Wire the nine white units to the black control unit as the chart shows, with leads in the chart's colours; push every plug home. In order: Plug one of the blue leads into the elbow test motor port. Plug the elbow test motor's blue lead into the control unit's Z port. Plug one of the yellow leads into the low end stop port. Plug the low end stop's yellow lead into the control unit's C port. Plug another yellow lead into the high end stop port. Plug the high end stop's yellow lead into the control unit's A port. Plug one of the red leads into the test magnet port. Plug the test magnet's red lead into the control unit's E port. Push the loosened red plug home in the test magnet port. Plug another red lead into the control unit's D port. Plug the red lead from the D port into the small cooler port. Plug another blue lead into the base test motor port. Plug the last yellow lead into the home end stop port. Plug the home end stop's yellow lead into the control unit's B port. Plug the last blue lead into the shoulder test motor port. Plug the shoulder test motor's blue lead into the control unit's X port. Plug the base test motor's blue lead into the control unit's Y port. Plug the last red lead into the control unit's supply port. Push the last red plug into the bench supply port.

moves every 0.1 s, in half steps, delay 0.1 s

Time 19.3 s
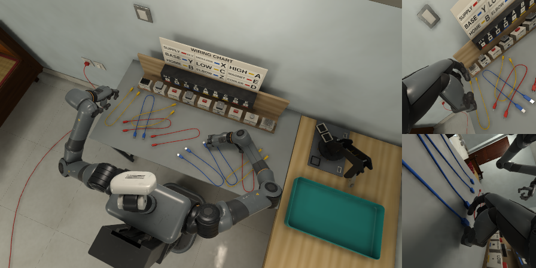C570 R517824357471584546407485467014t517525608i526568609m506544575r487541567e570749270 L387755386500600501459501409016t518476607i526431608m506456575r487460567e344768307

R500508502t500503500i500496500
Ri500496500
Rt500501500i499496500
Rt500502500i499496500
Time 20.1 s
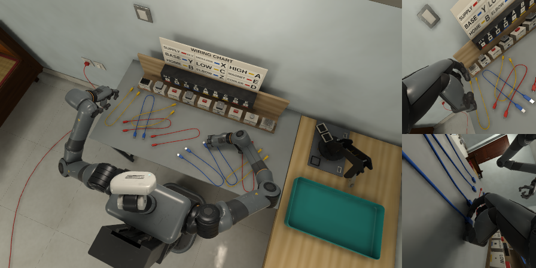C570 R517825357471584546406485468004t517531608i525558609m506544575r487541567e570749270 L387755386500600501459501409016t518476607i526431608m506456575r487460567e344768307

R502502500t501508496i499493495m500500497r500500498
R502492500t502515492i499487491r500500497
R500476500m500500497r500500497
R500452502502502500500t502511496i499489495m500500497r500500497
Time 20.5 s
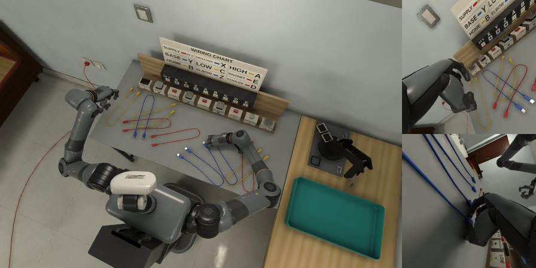C570 R517824357471584546406485468002t517532607i525558608m506544573r487541564e570748270 L387755386500600501459501409016t518476607i526431608m506456575r487460567e344768307

R499432506502506500500t501507498i499492497m500500497r500500497
R501434516500518500500m500500497r500500497
R501450531500532498500m500500497r500500497
R501474543500546498500m500500497
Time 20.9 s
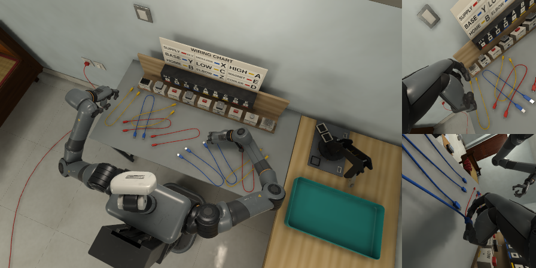C570 R517811360476584549404486477002t516532608i525557609m506544569r487541561e573742267 L387755386500600501459501409016t518476607i526431608m506456575r487460567e344768307

R501490551500556498500m500500497r500501497
R503498555500560498500t502509496i499491495m500500497
R502500557503560496500t502511495i499489493m500500497
R501502555503558496500t503513494i499488492m500501498r500501499
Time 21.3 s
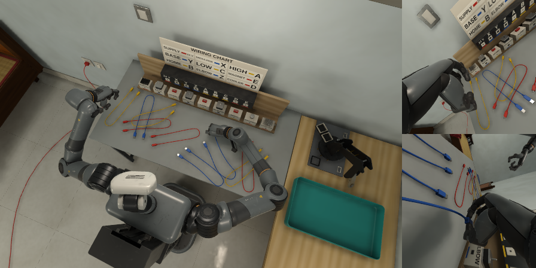C570 R518809371499584554402487518002t516532608i525557609m506544565r487542557e573738269 L387755386500600501459501409016t518476607i526431608m506456575r487460567e344768307

R499502551501552496500t503515493i499486491
R503508539501540496500t504516492i499485490
R503518527500526498500t504517491i499484489
R506524521500512498500
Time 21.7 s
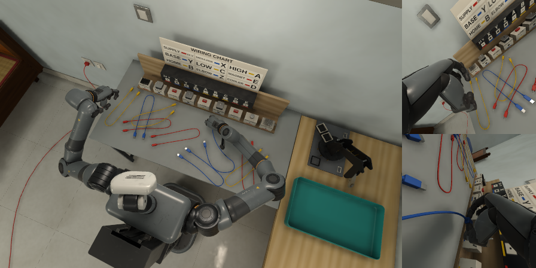C570 R519810381519584552414489549002t516532607i525557609m506545563r486542557e569730279 L387755386500600501459501409016t518476607i526431608m506456575r487460567e344768307

R512520526t503516492i499485490
R515518533t502511495i499489493m500500499r500501499
R514520537t502507497i499493496
R511516530t502509496i499491494
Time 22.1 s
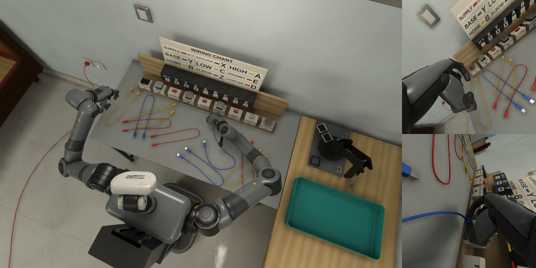C570 R521815387521583551415489552003t516532607i525557609m506545563r486543556e567736283 L387755386500600501459501409016t518476607i526431608m506456575r487460567e344768307

R507510519t502508497i499492495
R503504509m500500501
Rt502507497
hold
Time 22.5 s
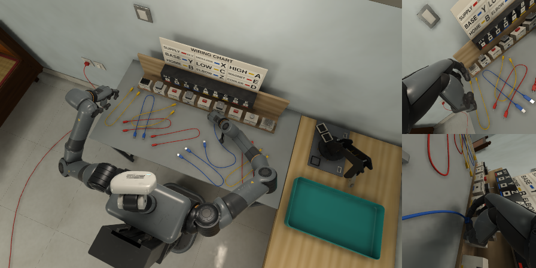C570 R522817391521583551415489552003t516532607i525557609m506545563r486543556e566739284 L387755386500600501459501409016t518476607i526431608m506456575r487460567e344768307

hold
R502502502503500505500
R503504507504500511500
R503504509504500513500t502508497r500500501
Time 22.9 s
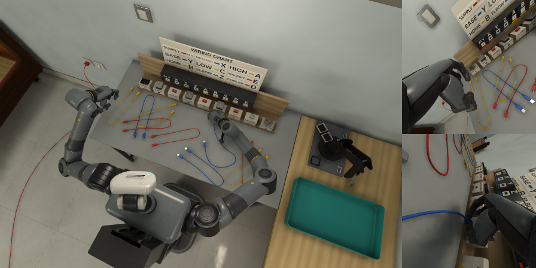C570 R523817391518583552416486552003t516532607i525557609m506545563r486543556e566743282 L387755386500600501459501409016t518476607i526431608m506456575r487460567e344768307

R504504511506500513500
R505504509
R505502507502500502500
R504498511
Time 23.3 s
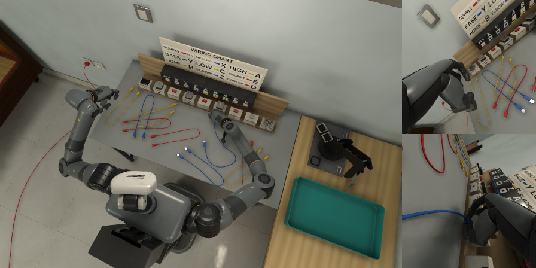C570 R524818393513583554417479551003t516532607i525557609m506545563r486543557e565751280 L387755386500600501459501409016t518476607i526431608m506456575r487460567e344768307

R504500511
R504500511504500499500
R503498509509500497500 L500500500
R501500504515500495500
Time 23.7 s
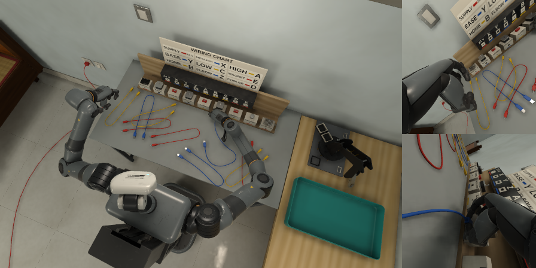C570 R524818395513581557416479550003t517532607i525557609m506545563r486543557e564753280 L387755386500600501459501409016t518476607i526431608m506456575r487460567e344768307

R502500502519500493500
R500500502522500492500t502510496i499490494
R500500502520500491500t501508497i499493496
R502500500515500495500t501509496i499491494
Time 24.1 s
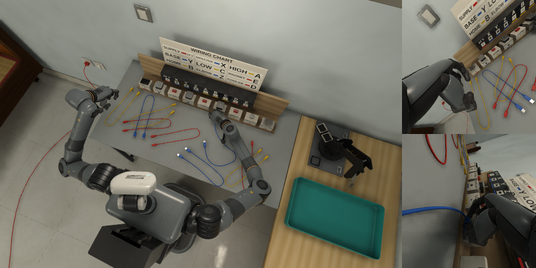C570 R524818396517572568415476547003t517532607i525557609m506545563r486543557e562763274 L387755386500600501459501409016t518476607i526431608m506456575r487460567e344768307

R502500500511500496500t502511495i499489493
Rt502513494i499488492
Rt503515493i499486491
Rt503516492i499485490
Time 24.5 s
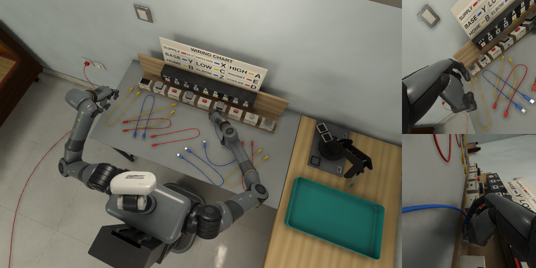C570 R525818396519568571414476546003t517532607i525557609m506545563r486543557e561767271 L387755386500600501459501409016t518476607i526431608m506456575r487460567e344768307

Rt503517492i499484489
R502498502i499485490
R503498505
R505498509
R508498514500502500500
R513496519
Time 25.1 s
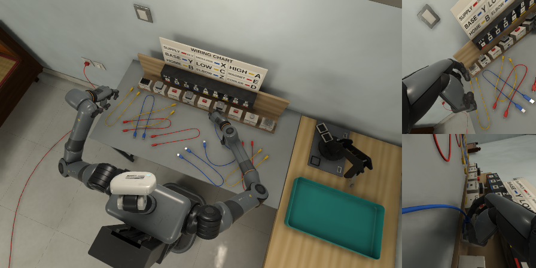C570 R525817397519568571415476546003t517532607i525557609m506545563r486543557e560767272 L387755386500600501459501409016t518476607i526431608m506456575r487460567e344768307

R513498519
R513498519
hold
hold
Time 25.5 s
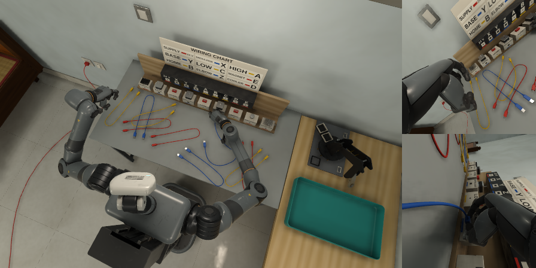C570 R525817398519568571414476546003t517532607i525557609m506545563r486543557e560767273 L387755385500600501459501409016t518476607i526431608m506456575r487460567e344768307

hold
hold
R507500505502500498500
R506500501506498499500
R504498499507496497500
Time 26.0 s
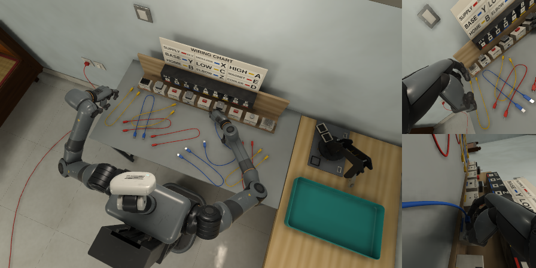C570 R526817398519566572414476545003t517532607i525557609m506545563r486543557e559769272 L387755386500600501459501409016t518476607i526431608m506456575r487460567e344768307

R503498496507496497500
R501498496
hold
hold
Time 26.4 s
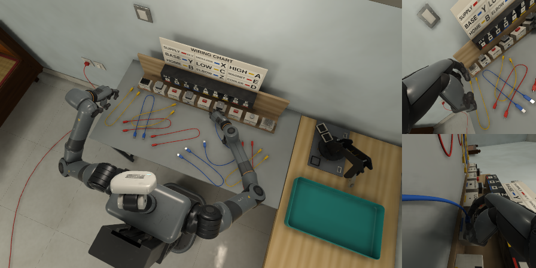C570 R526817398519564575413476543002t517532607i525558609m506545563r486543557e558771270 L387755386500600501459501409016t518476607i526431608m506456575r487460567e344768307

R502498500
R502498502
R505498507500500498500
R508500512
R509500516502502498500
R511498516
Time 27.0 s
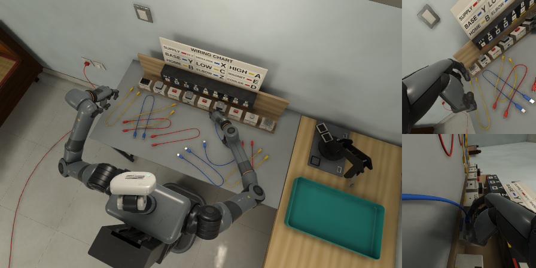C570 R526817398519564575412476542002t517532607i525558609m506545563r486543557e557771271 L387755386500600501459501409016t518476607i526431608m506456575r487460567e344768307

R512498514
R512498514
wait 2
R507498507t501509497i499491496
R504498499t499500500i500499500
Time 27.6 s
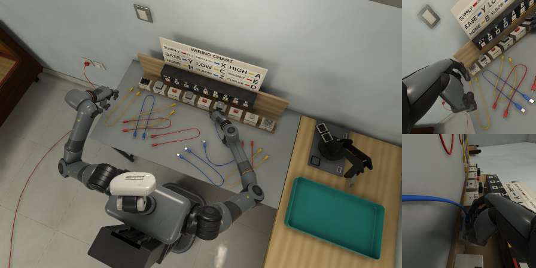C570 R526817399519563575413476542003t518532607i525558609m506545563r486543557e557771271 L387754385500600501459501409016t518476607i526431608m506456575r487460567e344768307

Rt500499500i500501500
R502498498t500498500i500502500
R500492490t500497500i500502500
R496480479t500497500i500502500
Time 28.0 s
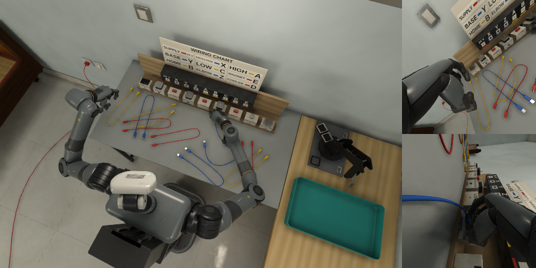C570 R526817398520563575413476543005t517530607i525560609m506545563r486543557e559771270 L387755386500600501459501409016t518476607i526431608m506456575r487460567e344768307

R492460462498500500500t500492501i501509499m500499504r500498504
R495442446496500501500t500495500m500498507r500497506
R513434435491500503500m500498507r500498507
R534432431485500504500i500501501m500500506r500499505
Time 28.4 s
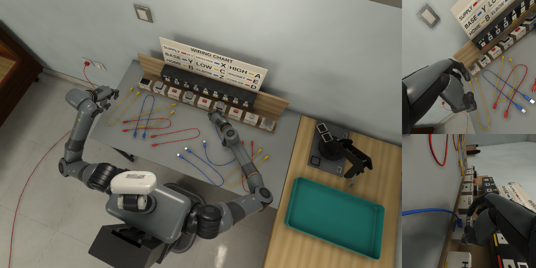C570 R525807389520564574413477544015t517524608i526568608m506544569r487541561e569756264 L387755386500600501459501409016t518476607i526431608m506456575r487460567e344768307

R551428430481502505500m500501505r500500504
R557424429481502505500
R560422425481500505500
R558424425479500506500i500500499
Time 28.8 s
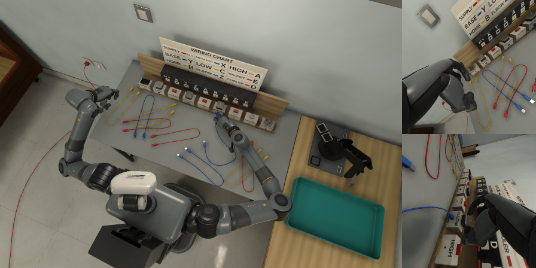C570 R536792374519573565414480547015t517524607i526568610m506544574r487541566e577731252 L387755386500600501459501409016t518476607i526431608m506456575r487460567e344768307

R555426428479502506500
R552432436481502505500
R541450452485500504500
R526470470491500503500
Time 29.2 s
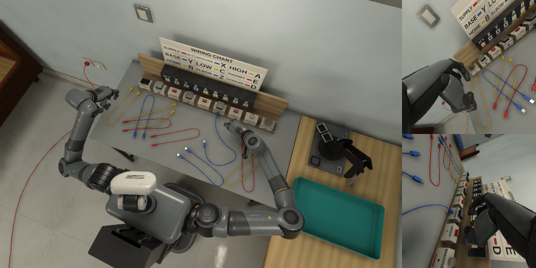C570 R547777359517582555415484551016t517524607i526568609m506544575r487541566e576715239 L387755386500600501459501409016t518476607i526431608m506456575r487460567e344768307

R513486486496500501500
hold
hold
R500500500
